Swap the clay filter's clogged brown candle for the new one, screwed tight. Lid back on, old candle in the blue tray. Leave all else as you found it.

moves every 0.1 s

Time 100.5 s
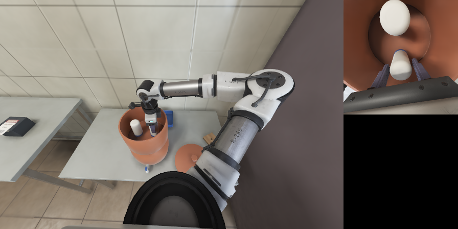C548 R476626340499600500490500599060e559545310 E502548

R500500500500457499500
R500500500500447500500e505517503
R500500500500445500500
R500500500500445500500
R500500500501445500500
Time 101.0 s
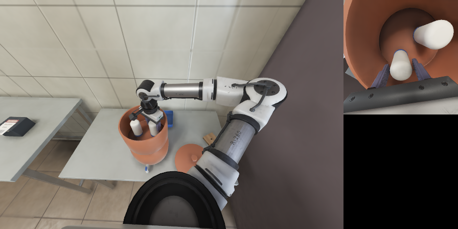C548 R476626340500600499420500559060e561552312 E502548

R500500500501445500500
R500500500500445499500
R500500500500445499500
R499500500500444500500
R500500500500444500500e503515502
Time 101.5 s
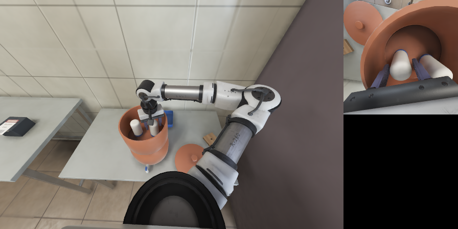C548 R476626340500600500407500462060e562558313 E502548

R500500500500445500500
R500501500500445500500
R500500500500445500500
R500500500501445500500
R500500500501445500500
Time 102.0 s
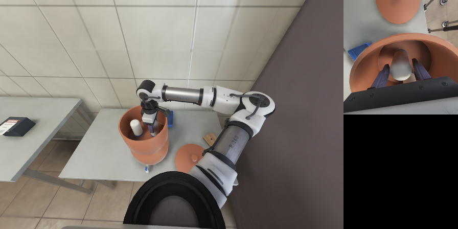C548 R476626340499600500495500400060e563564314 E502548

R500500500500445499500
R500500500500445499500
R500500500500445500500
R500500500500445500500e501512501
R500500500500445500500
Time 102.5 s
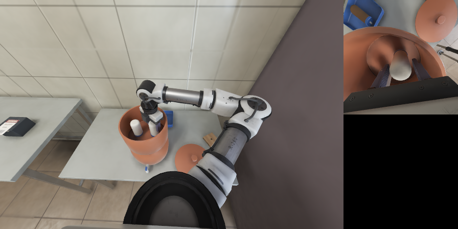C548 R476626340500600500582500443060e563569314 E502548

R500501500500445500500
R500500500500445499500
R500500500500448499500
R500500500500467500500
hold
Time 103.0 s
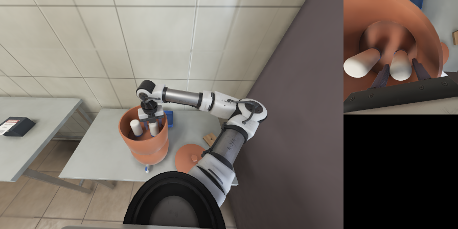C548 R476626340500600499596500529060e563572315 E502548

hold
R500500500500500500460
R500500500500500500460
R500500500500500500460
hold
R500500500500500500460
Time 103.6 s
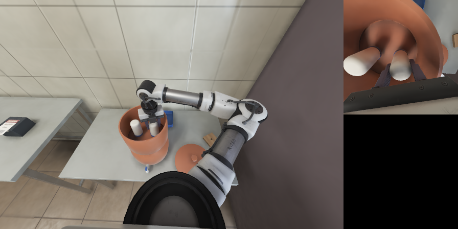C548 R476626340500600499595501530047e563572315 E502548

R500500500500500500490
R500500500500504500490
R500500500500523500490
R500500500500543500500
R500500500500553500500
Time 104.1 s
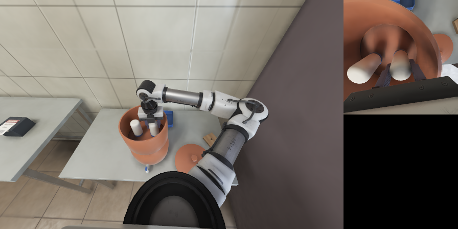C548 R476626340500600500600500498047e563571315 E502548

R500500500500555500500
R500500500500555500500e501495499
R500500500500555500500
R501500500500555500500
R501500500500556501500
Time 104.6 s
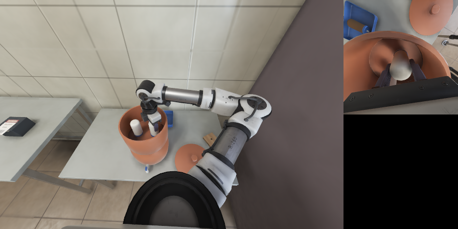C548 R476626340500600500551500414047e563567314 E502548

R501500500500556501500
R500500499500555501500
R500500499500555501500e501494498
R500499499500555501500
R501499499500555501500
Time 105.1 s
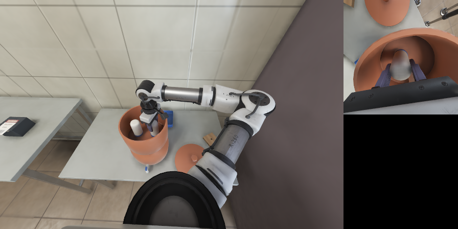C548 R476626340500600500452500412047e562562314 E502548

R501499499500555501500
R500499499500555501500
R500499499500555501500
R500499499501555501500e500492497
R500499499501556501500
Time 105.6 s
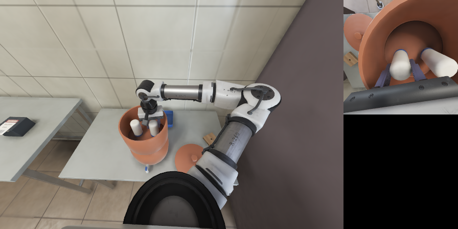C548 R476626340500600499400500495047e561556313 E502548

R500499499501556501500
R500499499501555501500
R500499499501555501500
R500499499501555501500
R500499499501555501500
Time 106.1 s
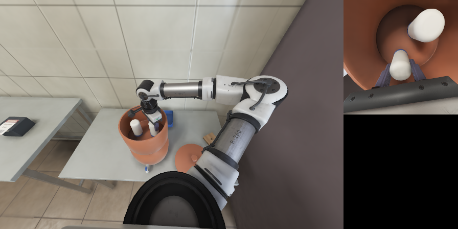C548 R476626340500600499436501577047e560549311 E502548

R500499500501551501500e498487496
R500499500501532500500
R500499500501512500500
hold
hold
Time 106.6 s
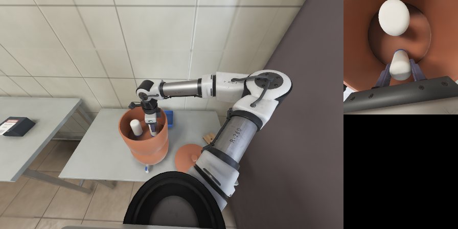C548 R476626340500600499490501600047e559546311 E502548

R500499500501500500513
hold
hold
hold
R500500500501496500500
R500500500500477500500
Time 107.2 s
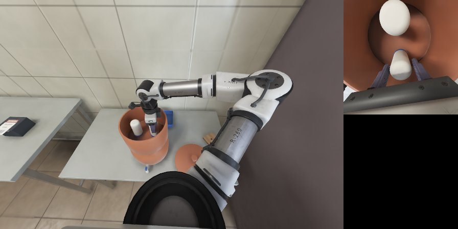C548 R476626340500600500488500599060e559545311 E502548

R500500500500457500500
R500500500500447500500
R500500500500445500500e505517503
R500500500500445500500
R500500500500445500500
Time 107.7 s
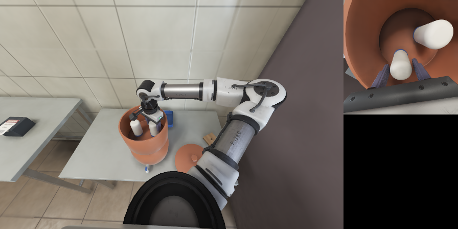C548 R476626340500600499420500559060e561553312 E502548

R500500500501445500500
R500500500501445500500
R500500500500445499500
R500500500500446499500
R499500500500446500500e502514502
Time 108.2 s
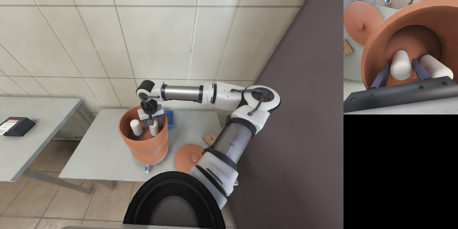C548 R476626340500600500411500454060e562559313 E502548

R500500500500445500500
R500500500500445500500
R500500500500445500500
R500501500500445500500
R500501500501445500500
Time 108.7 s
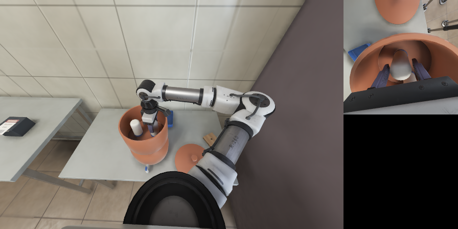C548 R476625340500600499483499401060e563564314 E502548

R500500500501445500500
R500500499500445499500
R500500500500445499500
R500500500500445500500
R500500500500445500500
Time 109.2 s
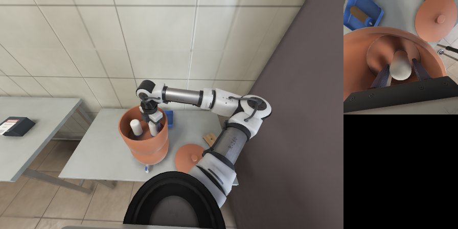C548 R476626340500600500575500434060e563568314 E502548

R500500500500445500500e500509501
R500500500500446500500
R500500500500446499500
R500500500500445499500
R500500500500448500500
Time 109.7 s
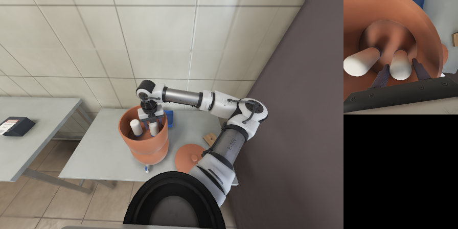C548 R476626340500600499592500539060e563572315 E502548

R500502500500468500500
R500503500500488500500
hold
hold
R500500500500501500460
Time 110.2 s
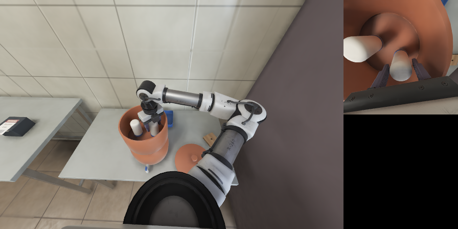C548 R476626340500600499577501564060e563573315 E502548

R500500500500501500460
R500500500500500500460
hold
R500500500500500500460
R500500500500500500490
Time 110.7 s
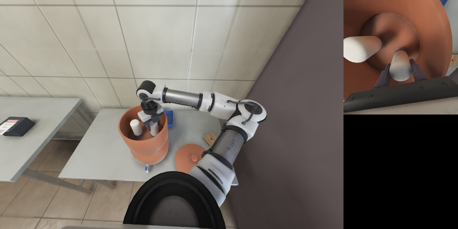C548 R476626340500600499577501564047e563573315 E502548

R500500500500504500490
R500500500500523500490
R500500500500543500500e502498499
R500500500500553500500
R500500500500556500500
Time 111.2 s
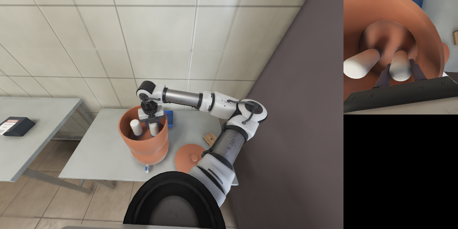C548 R476627340500600499599500516047e563572315 E502548

R500500500500556500500
R500500500500555501500e500497499
R501500500500555501500
R501500500500556501500
R501500500500556501500
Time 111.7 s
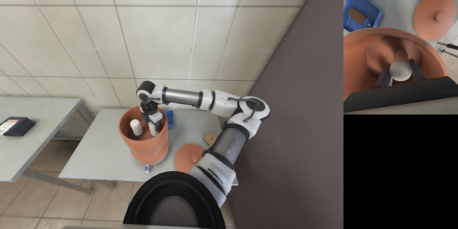C548 R476627340500600500572500431047e563569314 E502548

R501500500500556501500
R501500499500555501500
R501500499500555501500
R501500499500556501500e501496498
R501500499500556501500
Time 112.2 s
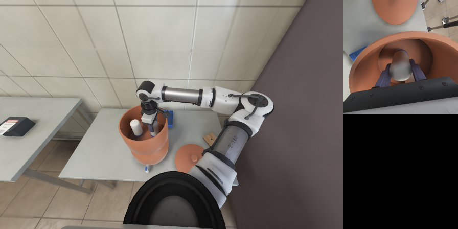C548 R476627340500600499477499403047e562564314 E502548

R501500499500555501500
R501500499500555501500
R501500499500556501500
R501499499501556501500
R501499499501555501500
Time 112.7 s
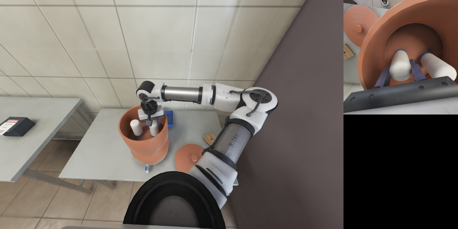C548 R476627340500600499402500480047e562559313 E502548

R500499499501555501500e500492497
R500499499501556501500
R500499499501554501500
R500499499501546501500
R500499499501537501500
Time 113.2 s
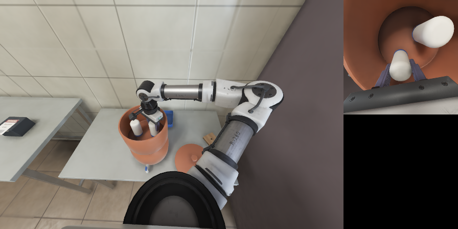C548 R476627340500600499423501564047e561554312 E502548

R500499499501528501500
R500499499501521501500
R500499499501512501500
hold
hold
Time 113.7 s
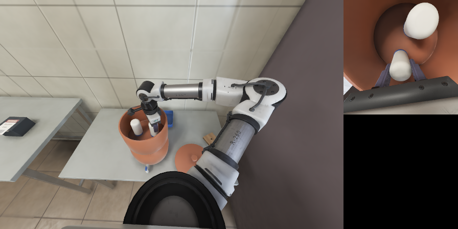C548 R476627340500600499451501587047e560551312 E502548

hold
hold
hold
R500499502
hold
hold
R500499502501502500523
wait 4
R500500500500502500500
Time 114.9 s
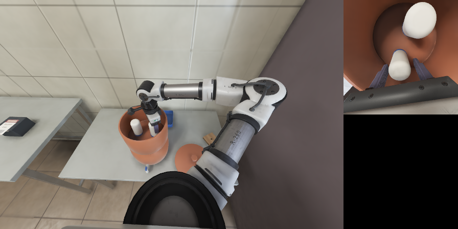C548 R476626341500600500453500588070e560551312 E502548

hold
hold
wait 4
R500501499
hold
hold
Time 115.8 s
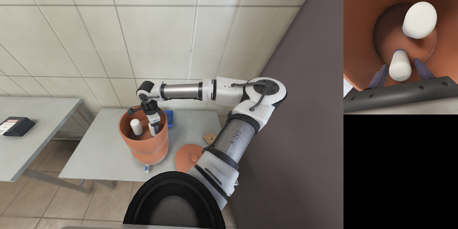C548 R476627340500600500454500589070e560551312 E502548

hold
R500485500
R500469500500500500505e502490494
R504457499
R510455496e510493487
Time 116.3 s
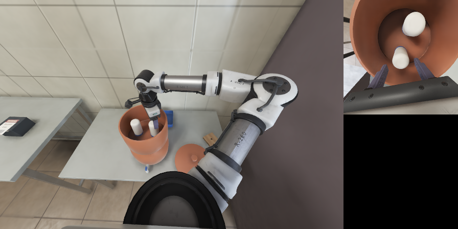C548 R477616340500600500454500589070e561547309 E502548

R527467490e526508477
R545484484e536514464
R554495482
R555499481
R555503481e531506442
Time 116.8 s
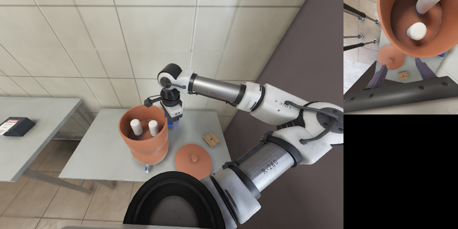C548 R502606332499600500454500589075e578552289 E502548

R554506482e526507441
R551515483
R547526484
R539538486
R532546489
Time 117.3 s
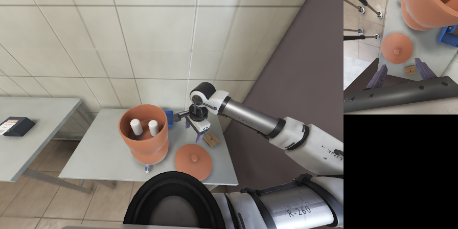C548 R526620324499600500454500589075e589561261 E502548

R524551492
R518553494500500499500e505529483
R513555495
R510556497
R507556498
